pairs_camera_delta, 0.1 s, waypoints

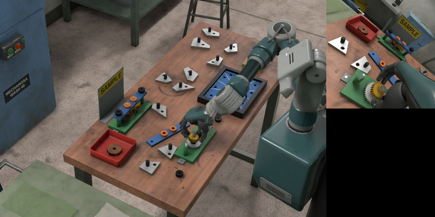R 107 95 1879, -2 77 64, -87 -33 37, 40, tips 15 19 124, 24 75 125, 6 75 125, -10 41 63, -22 40 56. Base. Camera 1347, 3 -76 -65

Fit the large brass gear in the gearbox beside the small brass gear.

position x=+1 y=-26 z=-21 rotation rx=+0.3 ry=-0.5 rz=+0.4 grip=-1 thumb thumb_x=+0 thumb_y=-1 thumb_z=+0 index index_x=+0 index_y=+0 index_z=+0 middle middle_x=+0 middle_y=+0 middle_z=+0 ring ring_x=+0 ring_y=+0 ring_z=+3 little little_x=+0 little_y=+0 little_z=+2 | base forward=+0 left=+0 turn_left=+0.0
